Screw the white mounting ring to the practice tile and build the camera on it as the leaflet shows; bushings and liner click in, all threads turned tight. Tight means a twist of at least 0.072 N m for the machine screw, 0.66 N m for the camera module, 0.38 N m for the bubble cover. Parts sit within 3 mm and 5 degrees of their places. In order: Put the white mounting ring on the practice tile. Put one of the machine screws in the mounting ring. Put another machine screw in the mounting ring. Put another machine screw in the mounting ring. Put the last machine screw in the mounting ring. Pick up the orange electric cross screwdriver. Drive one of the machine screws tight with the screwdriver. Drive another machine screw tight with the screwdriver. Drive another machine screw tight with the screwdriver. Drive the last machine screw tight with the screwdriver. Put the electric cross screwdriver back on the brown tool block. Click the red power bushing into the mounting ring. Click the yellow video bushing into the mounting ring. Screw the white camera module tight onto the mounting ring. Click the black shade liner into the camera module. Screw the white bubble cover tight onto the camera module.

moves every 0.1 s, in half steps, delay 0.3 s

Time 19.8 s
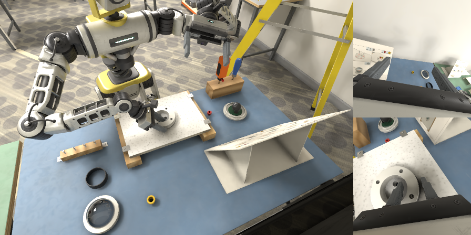C550 R489662370565576510514500401047e385626342 L523576363494535407404473496110e563599460

R500492500
R498482499
R494468498499500502500
R488456498499498504494
R472448494498494510500
R451446488498492516494
R427454484496492522500
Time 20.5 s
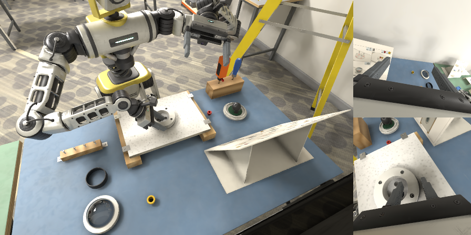C550 R489658370565576510514500401047e385624341 L523576363494535407404473496110e563599460

R411466480495490526493
R400480476494488528500
R394490474494488528497
R392500475492488527500
R392504475492488527500
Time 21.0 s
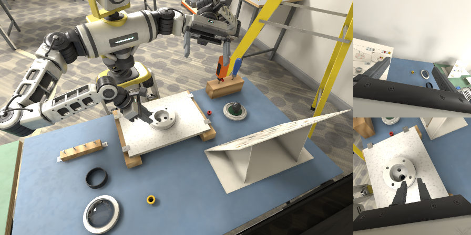C550 R473646366551585511521500402028e378612338 L523576363494535407404473496110e563599460

R393510473492488527500e434468529
R393516473492488527500
R394522474492490527500
R396526475490490526500
R406528476491490524500
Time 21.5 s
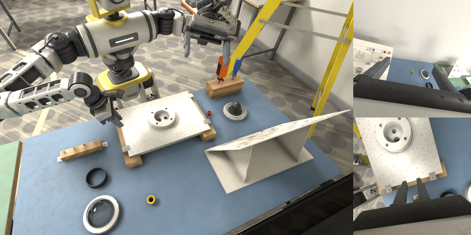C550 R444645359528596509532500405025e359603344 L523576363494535407404473496110e563600460

R420528479492490523500
R443524486492492516500
R466516490495496509500
R484508496
R496502499499500502500
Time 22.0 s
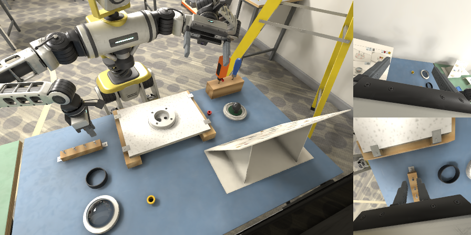C550 R420651353507600503540500408025e343599354 L523576363494535407404473496110e563600460

hold
hold
hold
hold
hold
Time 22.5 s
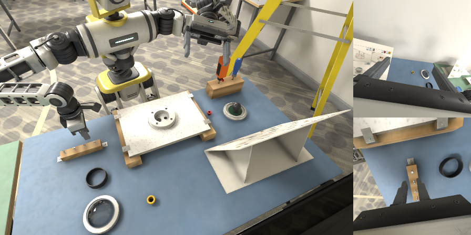C550 R413654352500600500543500410025e341598356 L524576363494535407404473496110e563599460

R506508502
R509518503
R512534502
R512546502
R508548503
R502542501
R500528500
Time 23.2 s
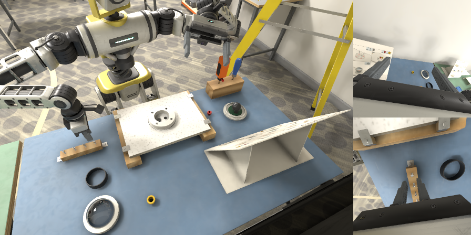C550 R415658352500600500543500410025e343600355 L523576363494535407404473496110e563599460

R500514500
hold
hold
R500500500499502502475
hold
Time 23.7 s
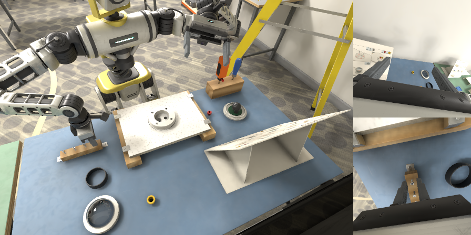C550 R416667352500600500543500410025e344603354 L523576363494535407404473496110e563599460

R500500500500500500500
hold
hold
hold
R500490500
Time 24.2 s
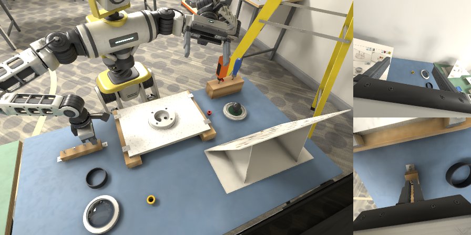C550 R416668352500600500542500409008e345603354 L524576363494535407404473496110e563599460

R500480500
R500464500
R502448501
R510434502
R521428506e523488479
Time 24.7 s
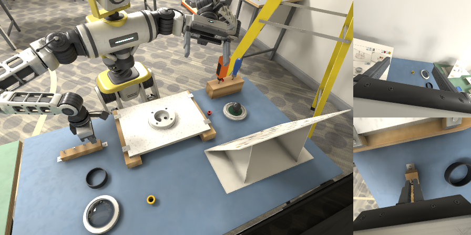C550 R416664352500600500542500409008e345603354 L523576363494535407404473496110e563599460

R541432511e550494461
R560440516e570498447
R578454520
R589466524
R595478524
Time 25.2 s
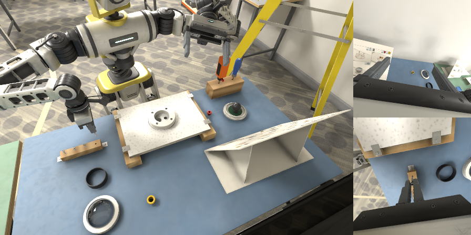C550 R421648354500600500542500409008e349600349 L523576363494535407404473496110e563599460

R597488525e617492464
R599498526e613478475
R599504526e609486487
R597512527e603498497
R593520525
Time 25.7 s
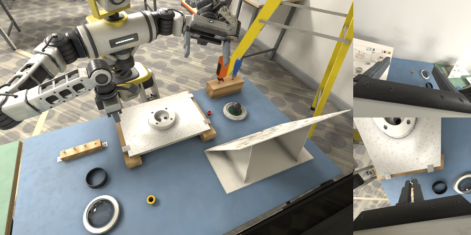C550 R448640361499600500542500409008e379600335 L523576363494535407404473496110e563600460

R585524523
R574526519
R553522513
R530516507
R512508502
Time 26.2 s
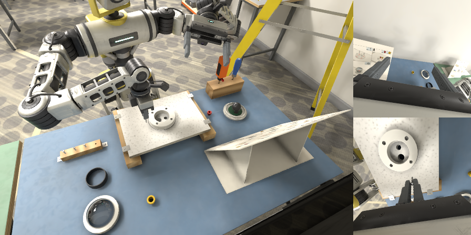C550 R473644367499600500542500409008e408599335 L524576363494535407404473496110e563599460

R504502501
hold
hold
hold
hold
hold
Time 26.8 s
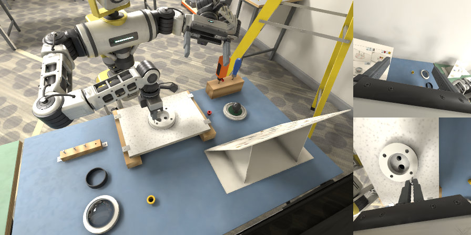C550 R479646369500600500542500409008e415600337 L523576363494535407404473496110e563599460

R502502501
hold
R506504502
R508506503
R507508505
R507508505
R506508502
R504508501
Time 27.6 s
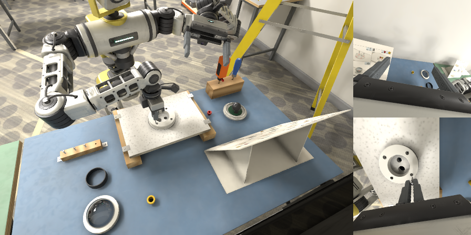C550 R480647369500600500542500409008e416601337 L523576363494535407404473496110e563599460

R500510500
R500512500
R500512500
R500500500
hold
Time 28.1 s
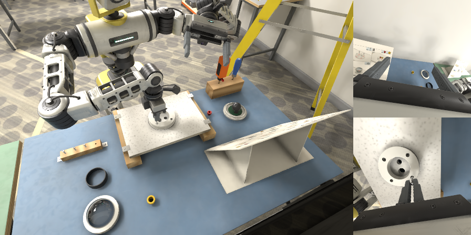C550 R481650370500600500542500409008e417602338 L523576363494535407404473496110e563599460

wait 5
R500502500
R500506500
R500508500
hold
hold
hold
hold
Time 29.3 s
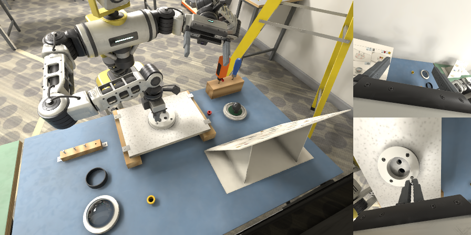C550 R481650370500600500542500409008e417602338 L523576364494535407404473496110e563599460

hold
R501506498
R499506497
R496506499
R497506501
R499508504
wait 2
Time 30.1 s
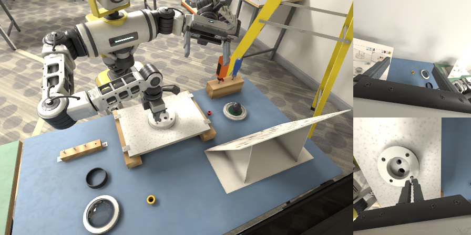C550 R481650370500600500542500409008e417602337 L524576364494535407404473496110e563599460

R501506503
R503506503
R504508501
R501506498
R499506496
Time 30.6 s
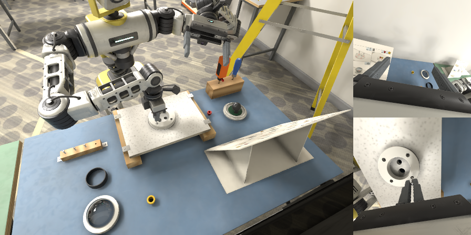C550 R481650370500600500542500409008e417602338 L523576363494535407404473496110e563599460

R499508497
hold
hold
hold
hold
R497506497
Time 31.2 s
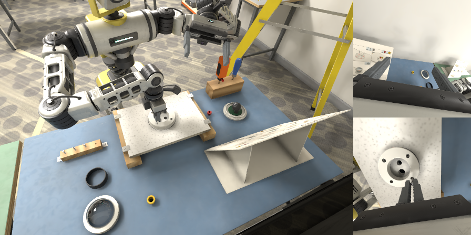C550 R482650370500600500542500409008e417603338 L523576364494535407404473496110e563599460

R496508494
R496508494
R495506496
R494508498
hold
R496508501
R495506502
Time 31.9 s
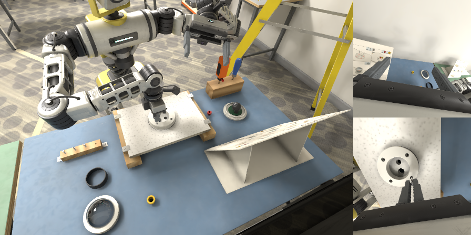C550 R481650369500600500542500409008e417603337 L523576364494535407404473496110e563599460

R497508503
R498508506
hold
R500506506
R501506503
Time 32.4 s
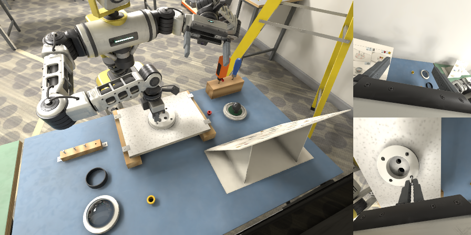C550 R480650370500600500542499409008e416603337 L523576363494535407404473496110e563599460

R500508500
hold
hold
R498506499
R500506500
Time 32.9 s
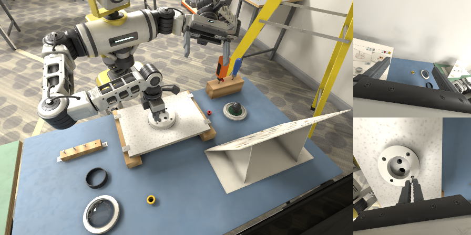C550 R481651370500600500542500409008e417603337 L523576364494535407404473496110e563599460

R501508503
R503508503
R503506503
R504506501
R500506500
R498508499
hold
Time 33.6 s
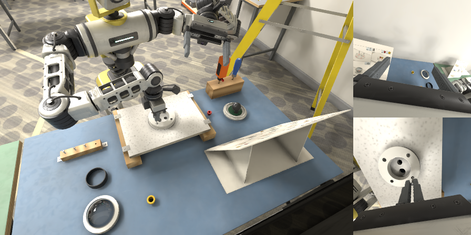C550 R481651370500600500542500409008e417603338 L523576364494535407404473496110e563599460

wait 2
R500508500
hold
R501508498
R501506496
R501506496
R503508497
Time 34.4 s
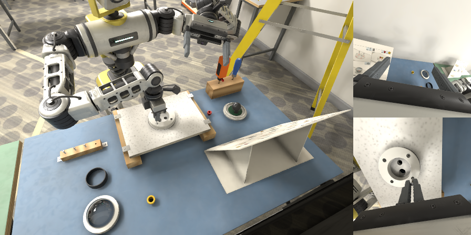C550 R481651370500600500542500409008e418603338 L523576364494535407404473496110e563599460

R501508496
R499506496
R499506497
R498508499
hold
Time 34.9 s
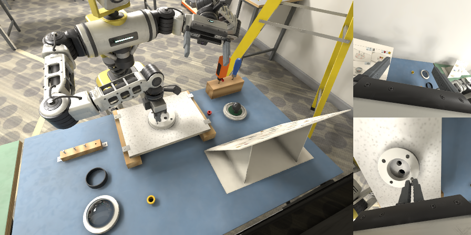C550 R482651370500600500542500409008e418603338 L523576364494535407404473496110e563599460

hold
hold
R497508497
hold
R496508494
R494508493
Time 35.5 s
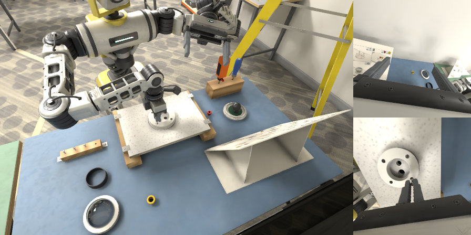C550 R482651370500600500542500409008e418603338 L523576364494535407404473496110e563599460

hold
hold
R496506499
R494508498
hold
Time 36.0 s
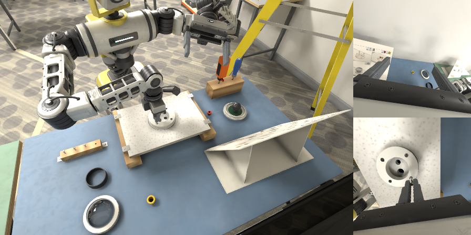C550 R481651369500600500542500409008e417603337 L523576364494535407404473496110e563599460

R496508501
R495508502
hold
R497508503
R496506505
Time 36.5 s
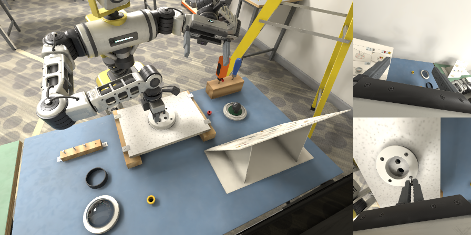C550 R481651369500600500542500409008e416603337 L523576364494535407404473496110e563599460

R496508505
R498508506
R500508506
R499506504502500501500
R498506499
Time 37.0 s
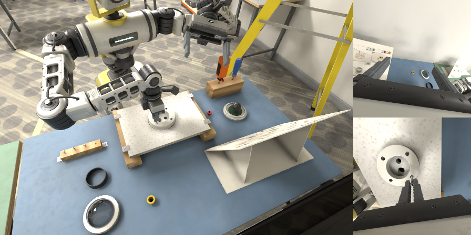C550 R480651370500600499542499409008e416603337 L523576363494535407404473496110e563599460

R498508499
hold
hold
hold
R499508502
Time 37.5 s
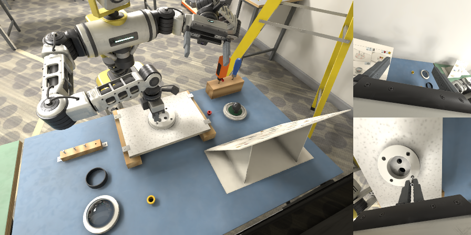C550 R480651370500600500542500409008e416603337 L523576364494535407404473496110e563599460

R501508503
R503508503
R503508503
R502508505
R503506503
hold
R497508501
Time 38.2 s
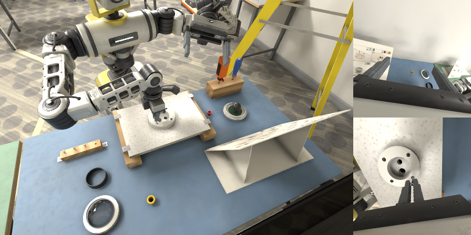C550 R481651370500600500542500409008e417603338 L523576364494535407404473496110e563599460

hold
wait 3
R500506500
R500508500
R503508499
hold
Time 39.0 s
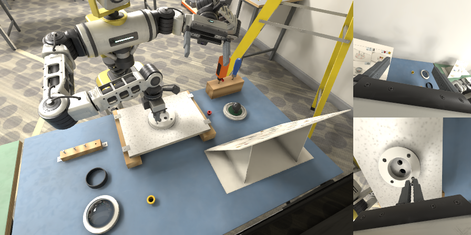C550 R481651371501600500542499409008e417603338 L523576364494535407404473496110e563599460

R503506497
R499506497
R498508499
hold
hold
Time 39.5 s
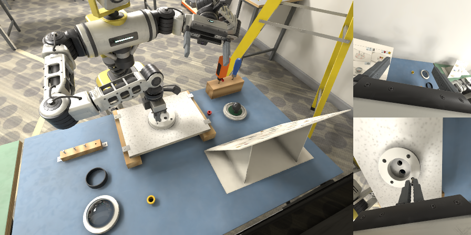C550 R482651371500600500542500409008e418603338 L523576364494535407404473496110e563599460

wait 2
R499508496
R498508493
hold
R498506495
R498508495
